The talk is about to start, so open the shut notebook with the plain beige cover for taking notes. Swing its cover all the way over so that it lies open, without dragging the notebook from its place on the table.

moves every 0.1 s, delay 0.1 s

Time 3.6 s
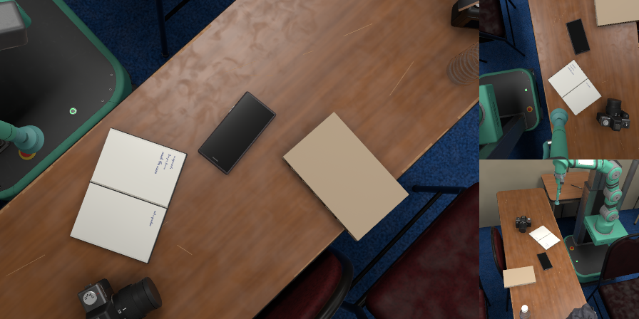C585 R443640266500600500568500426040e373589327

Re496482503
Re497483503
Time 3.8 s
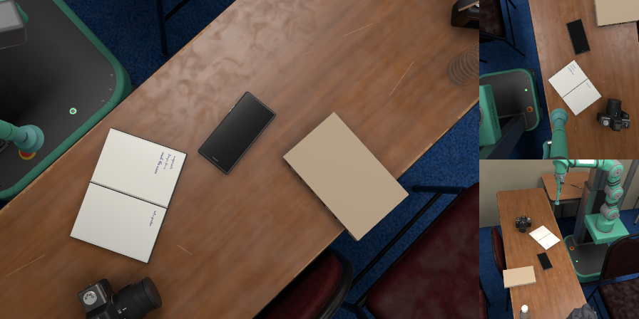C585 R443640266500600500568500426040e372585328

Re497483503
Re497483502
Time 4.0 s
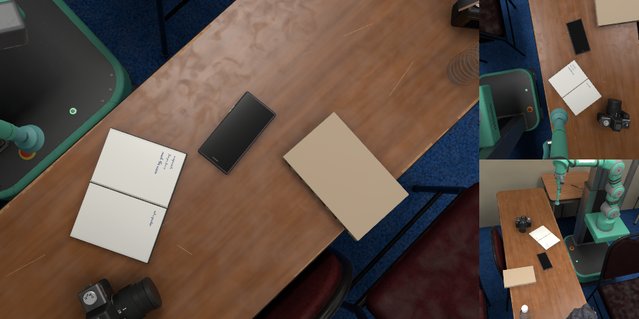C585 R443640266500600500568500426040e372581329

Re498484502
Re498485502
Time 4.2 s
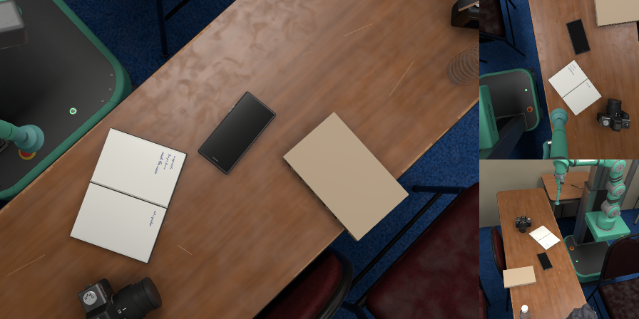C585 R443640266500600500568500426040e371578329

Re498485501
R500499500e498485501
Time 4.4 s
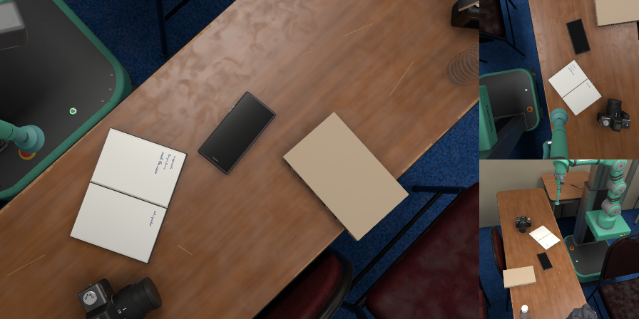C585 R443640266500600500568500426040e371574329

Re499485501
Re500485500
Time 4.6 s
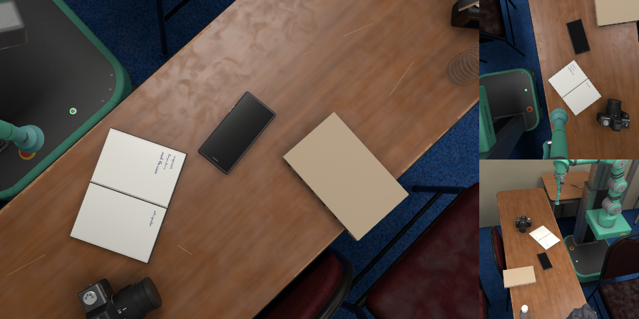C585 R443640266500600500568500426040e371571329

Re500485500
Re499486500
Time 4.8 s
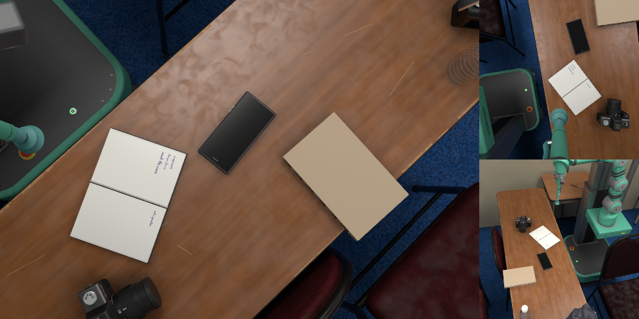C585 R443640266500600500568500426040e371568329

Re499487500
R500498501e500487500
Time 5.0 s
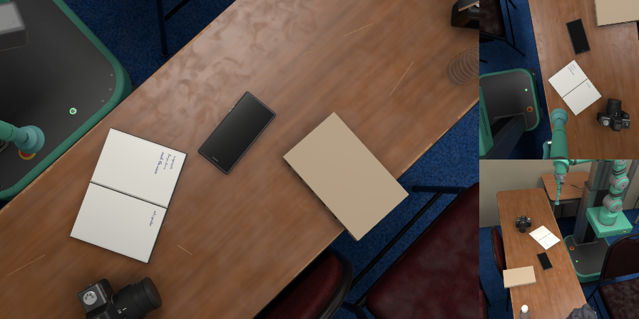C585 R443640266500600500568500426040e371565330

Re500487500
Re500488500
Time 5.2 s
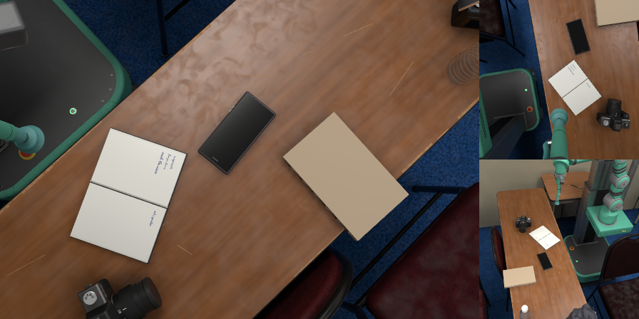C585 R443640266500600500568500426040e371562330

Re500492500
Re500496500
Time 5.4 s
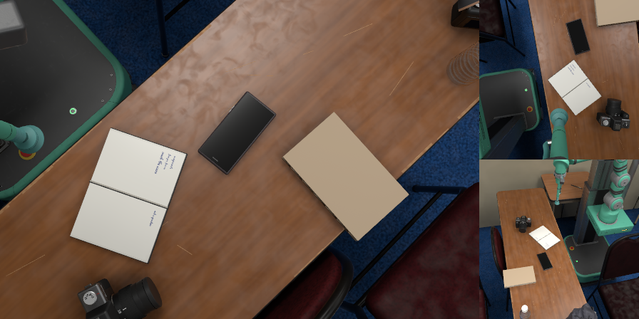C585 R443640266500600500568500426040e371560330

hold
hold
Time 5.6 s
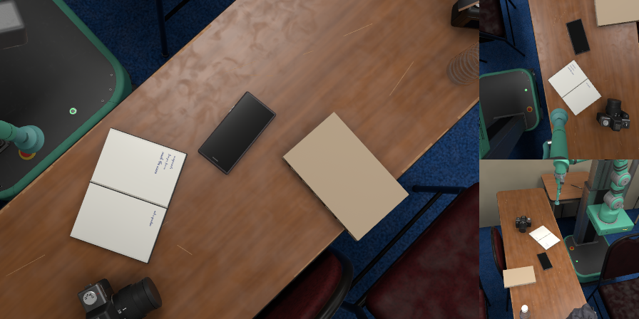C585 R443640266500600500568500426040e371560330

R511503502500502497500
R524508504501504495500
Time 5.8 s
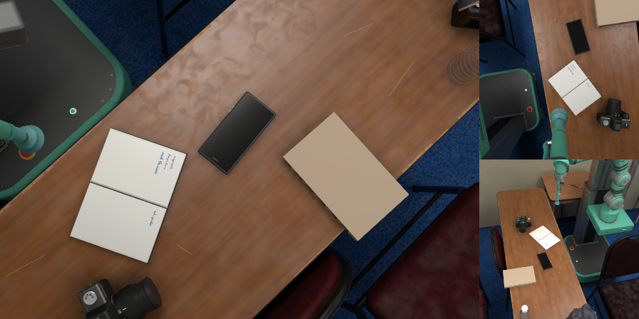C585 R445641267502600500567499426040e371560330

R536514506502507492500
R545518508503509489500
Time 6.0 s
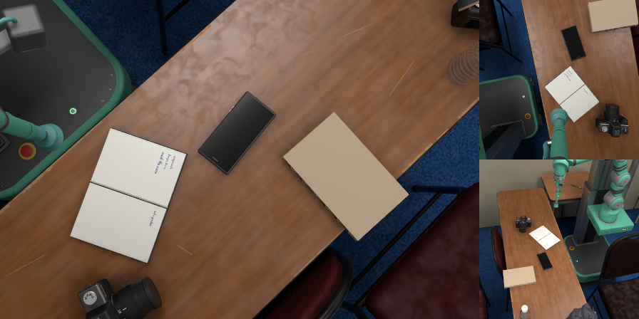C585 R452644268507600501563497422040e373561328

R551522509504510488500
R554525509505510487500
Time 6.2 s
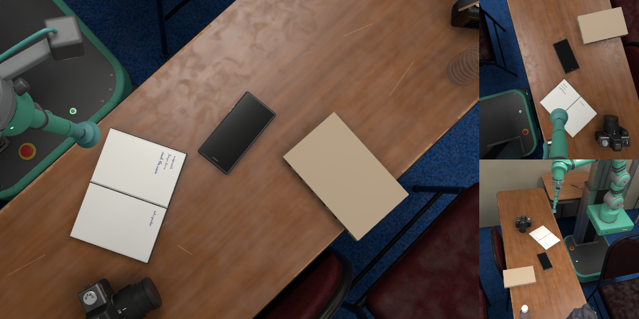C585 R463649269515599503557494418040e377562326

R554529509506510486500
R553530508506511486500
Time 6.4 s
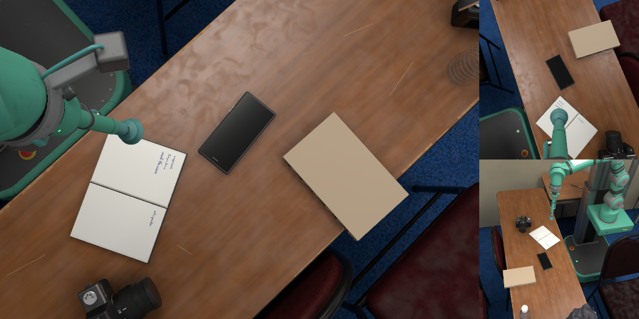C585 R475655271525597506550493413040e381564324

R553532508506511486500
R552533509506510486500
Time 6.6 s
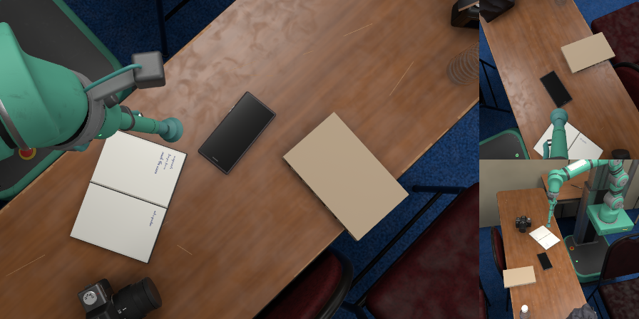C585 R487662273534594508542493409040e385567321

R550535508507510486500
R549537508508510486500
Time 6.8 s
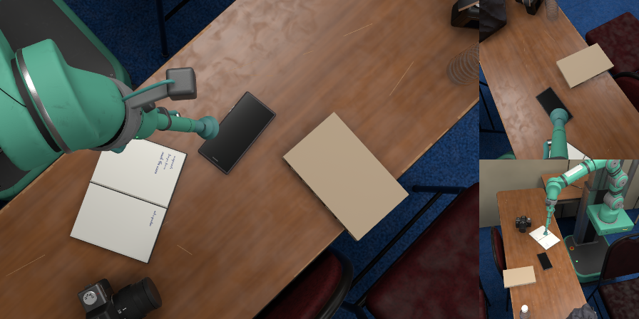C585 R498670275544589510534494406040e390570319

R547539508508510486500
R545540507508509486500
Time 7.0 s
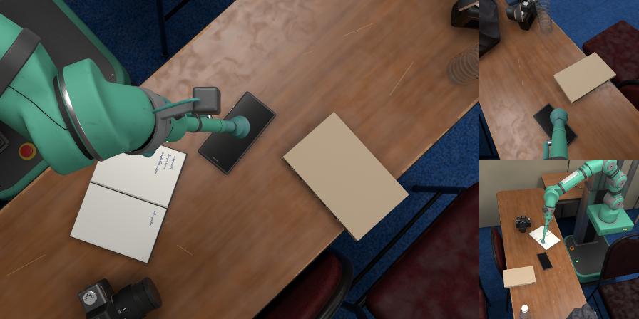C585 R508679276552584512527497404040e396574316

R543540506509509487500
R540540506509508488500
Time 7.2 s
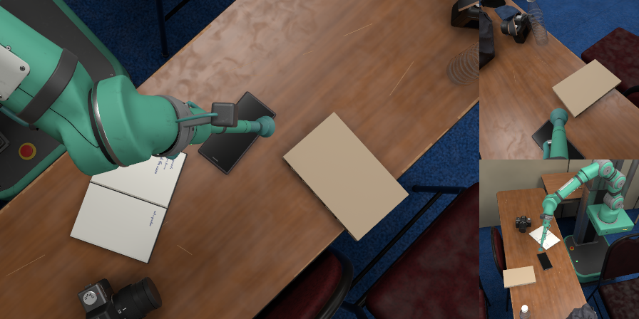C585 R518688277560578514520502402040e402580313

R536538506508507488500
R532535505507507489500
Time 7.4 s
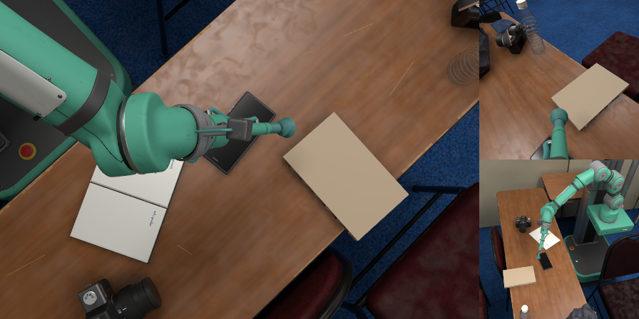C585 R526697279567572516515507401040e407587310

R525528504506505491500
R517520503505503493500
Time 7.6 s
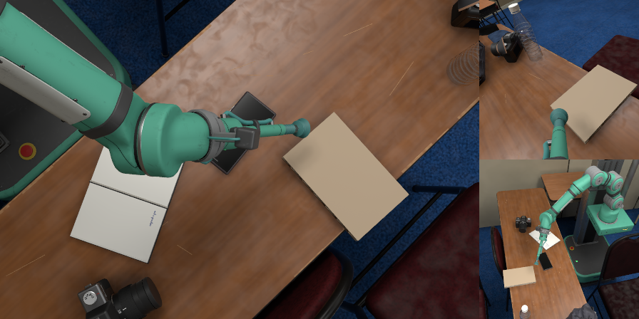C585 R532703279572568516512511401040e412593308

R509510502503502496500
hold
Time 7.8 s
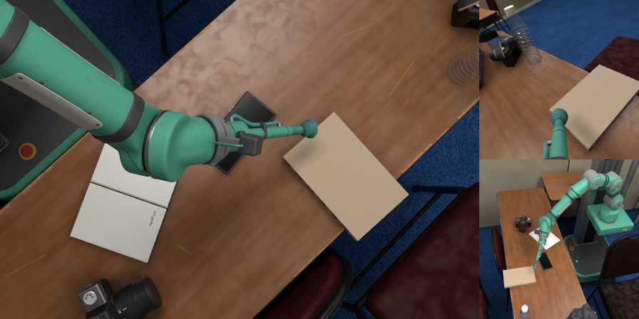C585 R534706280574565517511513401040e413597307

hold
hold
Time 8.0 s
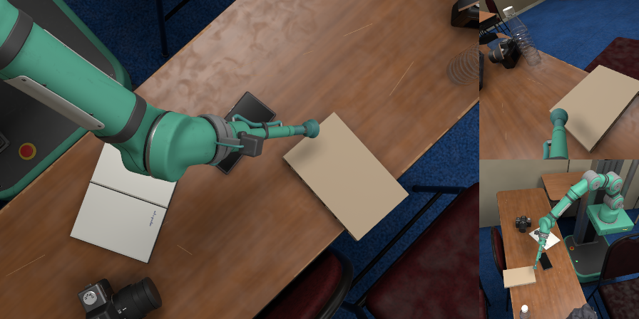C585 R534706280574565517511513401040e413597307

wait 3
R500498501
hold
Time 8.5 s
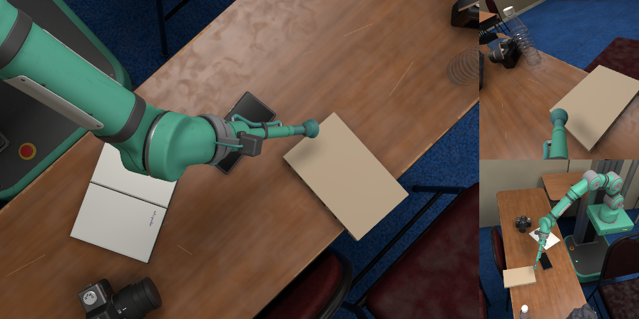C585 R534706280575565517510513401040e413597307

hold
hold
R503501502499501506460
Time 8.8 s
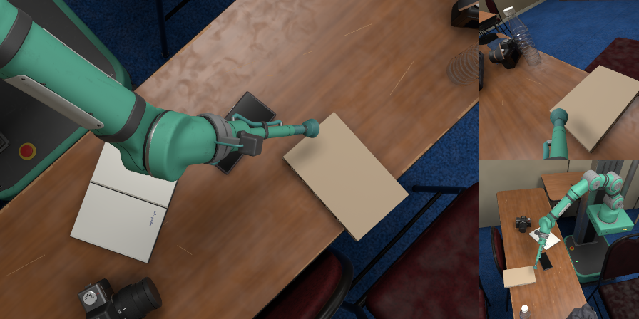C585 R534706280575565517511513401040e413597307

R506502503497502511500
R508501503496503513500
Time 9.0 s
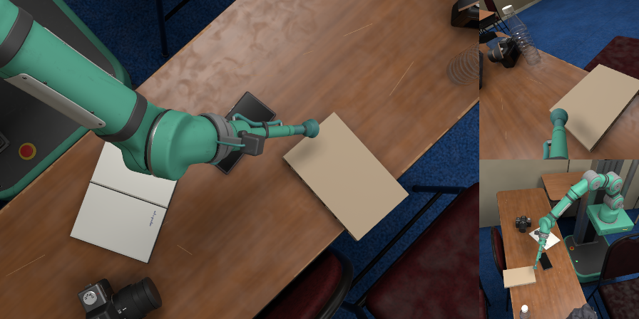C585 R535706280571569515509513401040e415595308

R506501502497503512500
R506502502497503512500
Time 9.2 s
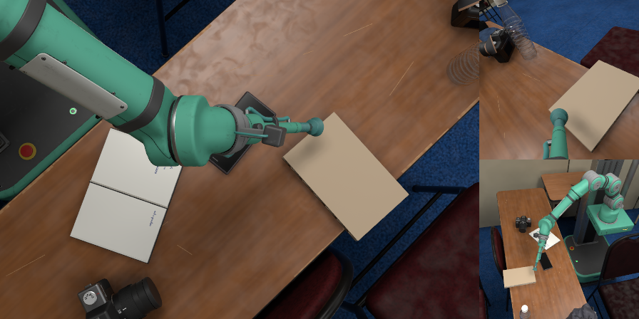C585 R537707281564576512506511401000e419594310

R506502502497503512500
R506502503497503512500
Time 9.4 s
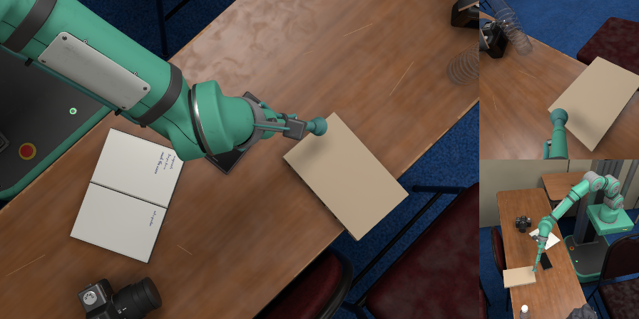C585 R538708281557581509503509400000e422595311

R505503503497503512500
R505503502496503512500
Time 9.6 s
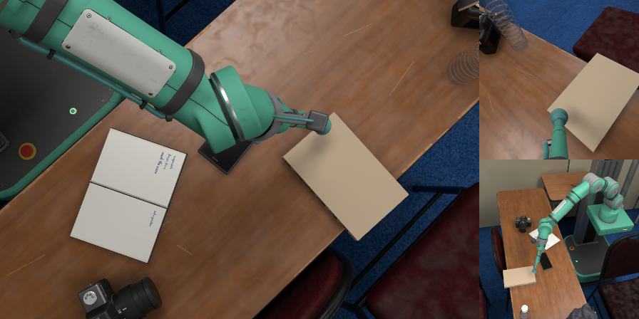C585 R540708282550586506500507400000e425596312

R506503501496504512500
R506504501496504513500
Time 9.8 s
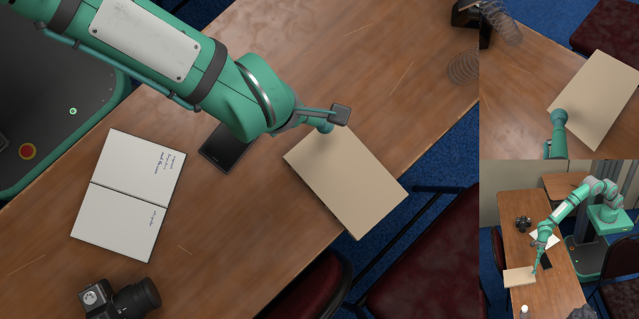C585 R541709282542591503497505400000e429600313

R505505501496503513500
R505505501495503513500
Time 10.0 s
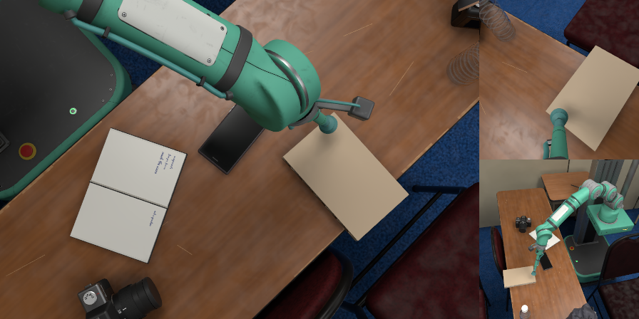C585 R542710282533594499494501400000e434605314

R505505501495504513500
R504505501495504512500
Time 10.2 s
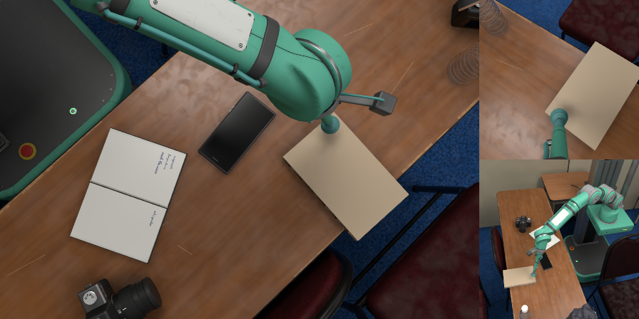C585 R544712283523597495492497400000e440613316

R503506501496503509500
R503506501497502507500
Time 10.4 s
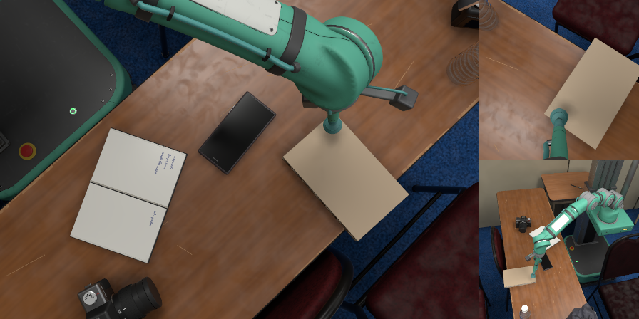C585 R545713283514599492489493401000e444621317

R502506500497502507500
R501507501498502506500
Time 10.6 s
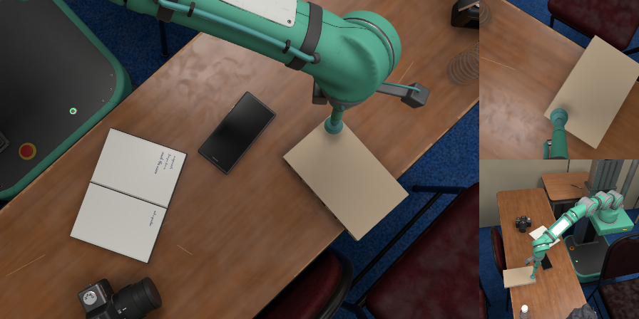C585 R545715283509599490488491401000e447630317

R501509501499501503500
R501510500
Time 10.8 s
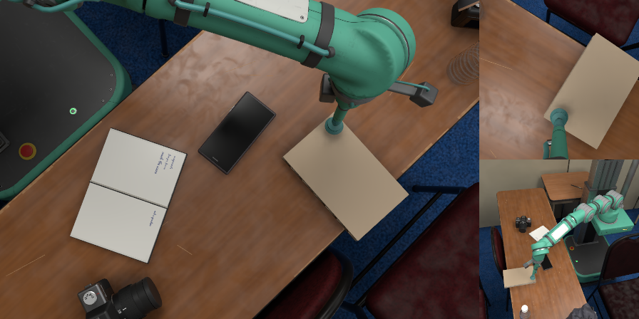C585 R546717283505599488487489401000e449637317

R500509499
R500507500
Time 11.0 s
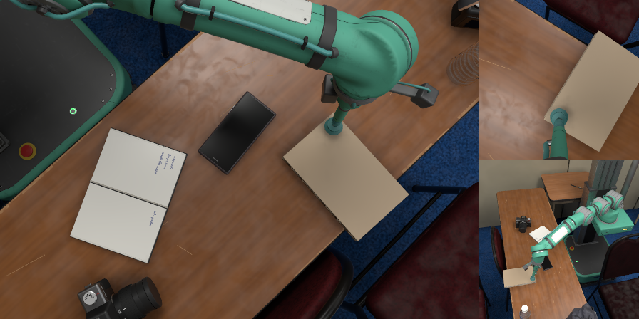C585 R546720283504599488487489401000e450639317

R500504501
hold
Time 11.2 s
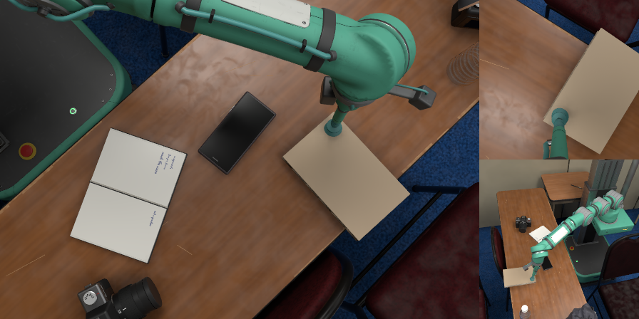C585 R546720283505599488487489401000e450639317

hold
R499498500506500499500
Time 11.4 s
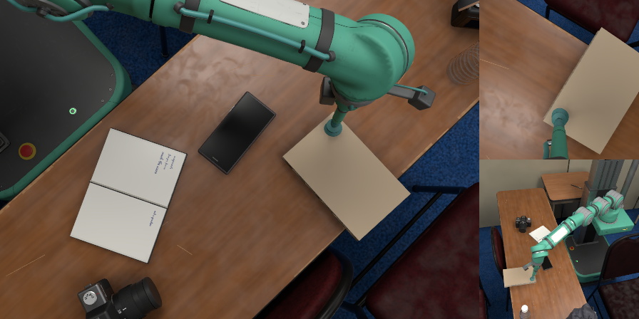C585 R546720283505599489487489401000e450639317

R499492499512500497500
R500488497512500494500
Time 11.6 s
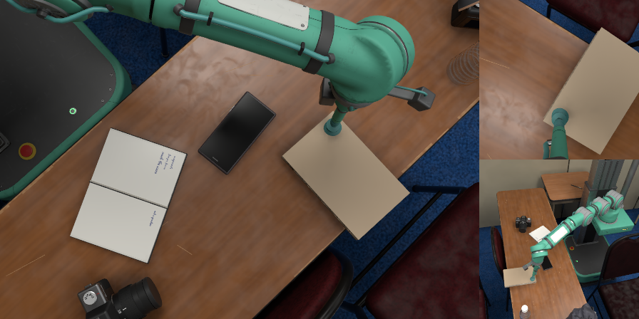C585 R545719283506600495487496401000e449639314

R500489498508500492500
R499489499507500492500
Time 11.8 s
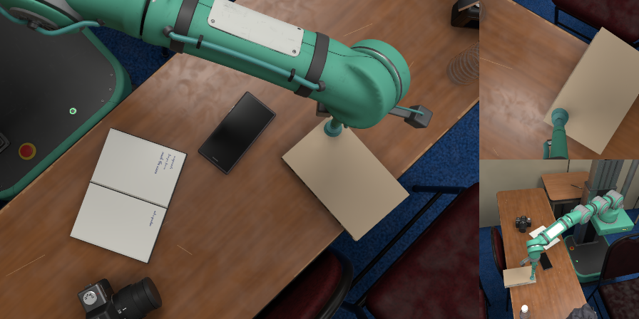C585 R545717282511599503488504401000e446630311

R498490499507501492500
R497487497510501490500
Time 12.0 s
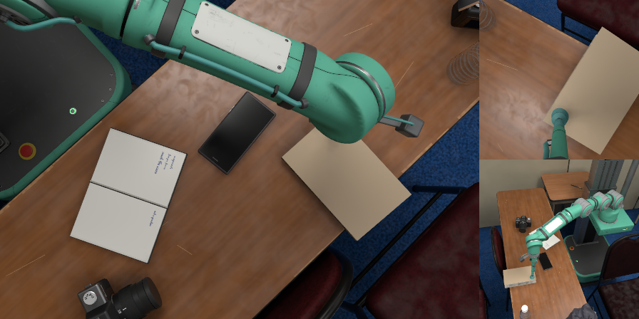C585 R545715282517598508488510401000e442623309

R495484496512500487500
R494482494514500485500
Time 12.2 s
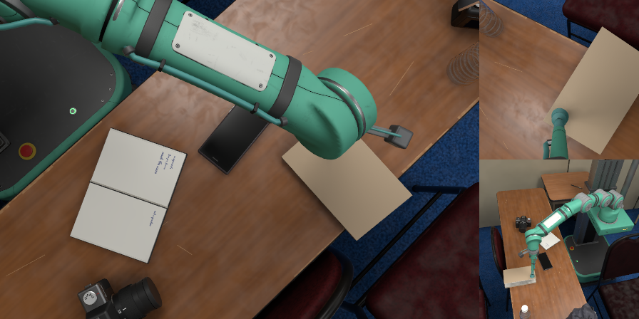C585 R544712281526595516489519402000e437615306

R493483494515501484500
R492484493515501484500
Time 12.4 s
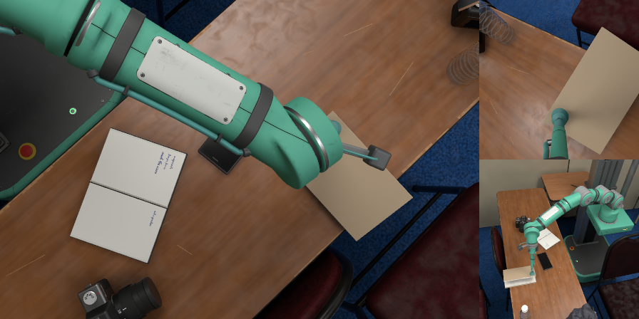C585 R542708280537589526493531405000e431610302

R491485492514500484500
R490486491514500484500
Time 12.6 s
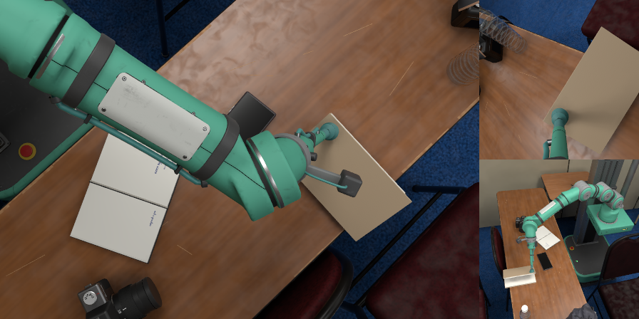C585 R540704278548580535497542409000e427607297

R489487490515500484500
R489488489515501484500
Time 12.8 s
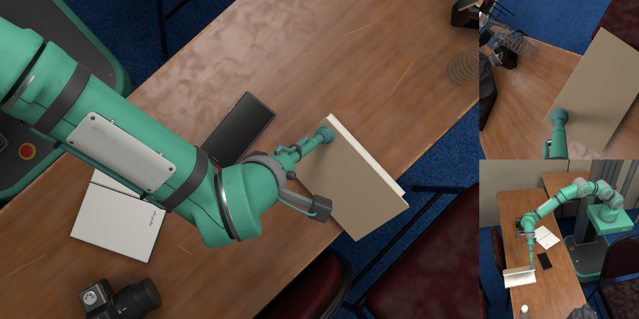C585 R538702276558569543503551414000e423608293

R489489489515501485500
R489490488515500485500
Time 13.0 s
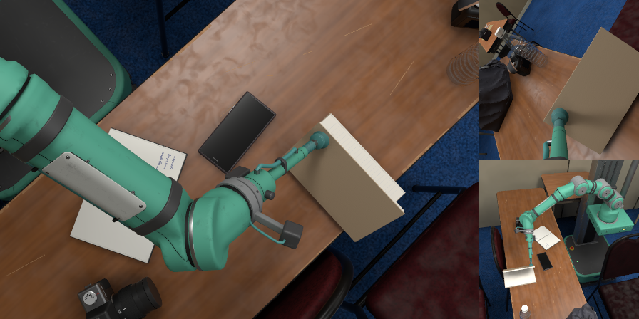C585 R535699273566556550509560421000e420610288

R489490487516500485500
R488491486517501485500
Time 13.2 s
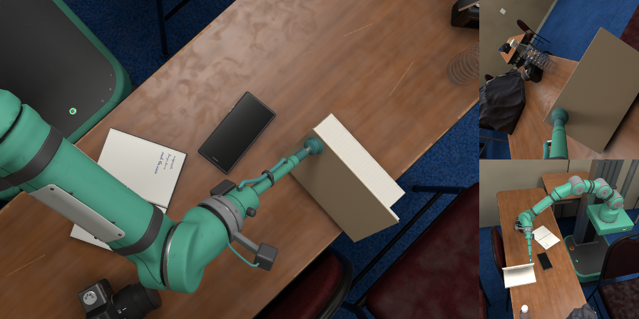C585 R533697271571542556517567428000e419616282

R488491486517502486500
R489493486516502488500
